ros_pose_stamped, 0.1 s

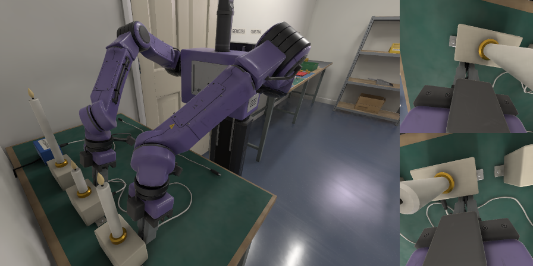R 622 -54 40, 22 -1 -98, -6 -100 0, 10. L 636 182 41, 21 -2 -98, -7 -100 0, 10. Base. Camera 772 421 456, -70 -51 -49, -60 80 3
right_pose: {position: {x: 0.6216, y: -0.0536, z: 0.0403}, orientation: {x: 0.993, y: -0.030, z: 0.110, w: 0.002}}
right_gripper: {position: 0.0099}
left_pose: {position: {x: 0.6361, y: 0.1820, z: 0.0411}, orientation: {x: 0.994, y: -0.034, z: 0.107, w: 0.005}}
left_gripper: {position: 0.0099}
base: {forward: 0.0000, left: 0.0000, turn_left: 0.000}

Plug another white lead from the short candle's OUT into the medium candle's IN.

right_pose: {position: {x: 0.6205, y: -0.0540, z: 0.0401}, orientation: {x: 0.993, y: -0.030, z: 0.110, w: 0.002}}
right_gripper: {position: 0.0279}
left_pose: {position: {x: 0.6362, y: 0.1818, z: 0.0410}, orientation: {x: 0.994, y: -0.034, z: 0.107, w: 0.005}}
left_gripper: {position: 0.0279}
base: {forward: -0.0001, left: 0.0000, turn_left: 0.000}
